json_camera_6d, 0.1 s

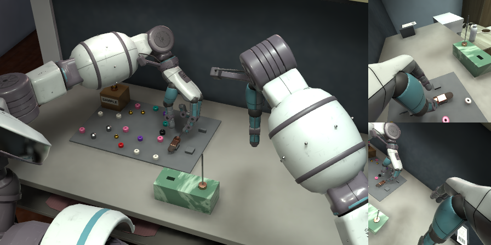R 172 -7 1250, 3 79 61, 26 -60 76, 119, tips 21 -14 152, 30 130 154, 6 130 155. L -14 7 1624, -16 92 37, -92 -28 28, 13, tips 21 -35 154, 23 -82 155, 9 -54 93. Base. Camera 1071, -3 -79 -61
{"right": {"position": [0.172, -0.007, 1.250], "rotation": [-0.964, -0.140, 0.225, 0.264, -0.597, 0.758], "gripper": 0.119, "thumb": [0.021, -0.014, 0.152], "index": [0.030, 0.130, 0.154], "middle": [0.006, 0.130, 0.155]}, "left": {"position": [-0.014, 0.007, 1.624], "rotation": [-0.358, 0.292, -0.887, -0.919, -0.277, 0.280], "gripper": 0.013, "thumb": [0.021, -0.035, 0.154], "index": [0.023, -0.082, 0.155], "middle": [0.009, -0.054, 0.093]}, "base": [0.000, 0.000, 0.000]}

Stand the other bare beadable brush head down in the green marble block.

{"right": {"position": [0.171, -0.008, 1.250], "rotation": [-0.964, -0.141, 0.224, 0.263, -0.598, 0.757], "gripper": 0.119, "thumb": [0.021, -0.014, 0.152], "index": [0.030, 0.130, 0.154], "middle": [0.006, 0.130, 0.155]}, "left": {"position": [-0.014, 0.010, 1.634], "rotation": [-0.355, 0.306, -0.883, -0.920, -0.284, 0.271], "gripper": 0.013, "thumb": [0.022, -0.035, 0.154], "index": [0.023, -0.081, 0.155], "middle": [0.009, -0.054, 0.093]}, "base": [0.000, 0.000, 0.000]}
